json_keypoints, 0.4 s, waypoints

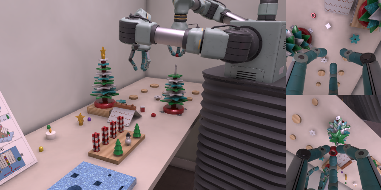R 398 36 299, 8 -6 -99, -44 90 -9, 17, tips 0 -17 147, 14 8 146, -14 7 147. L 545 139 220, 0 0 -100, 53 85 0, 34, tips 0 25 147, 21 -12 147, -22 -13 146. Base. Camera -290 1001 455, 66 -69 -30, -72 -69 1
{"right": {"points": [388.2, 43.1, 417.9, 406.2, 19.1, 300.3, 390.2, 52.2, 296.9], "thumb": [0.0, -16.9, 146.6], "index": [14.5, 8.0, 146.0], "middle": [-14.1, 7.5, 146.6]}, "left": {"points": [545.0, 139.1, 339.6, 559.5, 162.1, 219.6, 530.9, 116.6, 219.5], "thumb": [0.0, 24.7, 146.7], "index": [21.4, -12.1, 146.7], "middle": [-21.8, -12.6, 146.4]}, "base": [0.0, 0.0, 0.000]}

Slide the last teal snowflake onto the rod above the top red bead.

{"right": {"points": [387.7, 44.0, 418.0, 402.6, 26.5, 299.7, 393.0, 46.3, 297.6], "thumb": [0.0, -8.0, 142.8], "index": [6.2, 1.7, 141.3], "middle": [-4.6, 0.1, 141.5]}, "left": {"points": [544.6, 139.8, 339.5, 559.1, 162.9, 219.6, 530.4, 117.2, 219.5], "index": [21.1, -12.0, 146.7], "middle": [-22.1, -12.9, 146.9]}, "base": [0.2, -0.1, -0.019]}
